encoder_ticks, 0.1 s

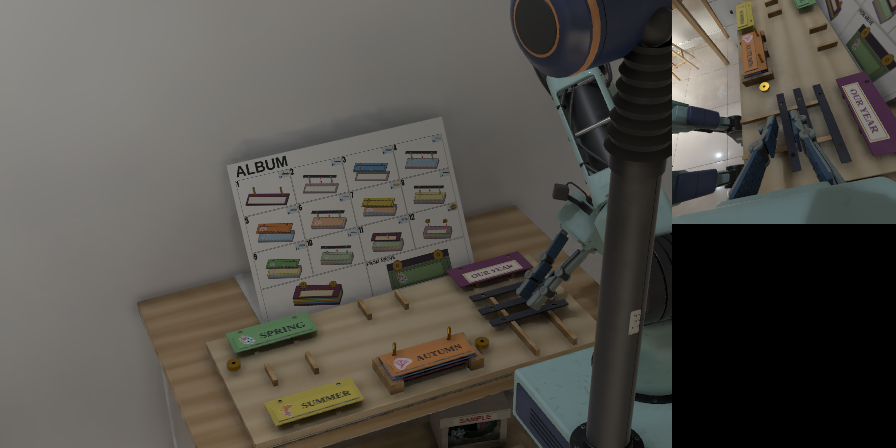R joints 4 58 -35 104 66 78 10, 439 -67 75, 0 67 -74, 100 0 0, 24. Torso joints 409. Base. Camera -927 765 1214, 80 -28 -53, -36 -93 -5
2098,2711,1645,3226,2796,2939,2164,24,409,0,0,2048

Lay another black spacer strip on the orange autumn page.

2102,2721,1651,3222,2801,2933,2159,24,409,0,0,2048
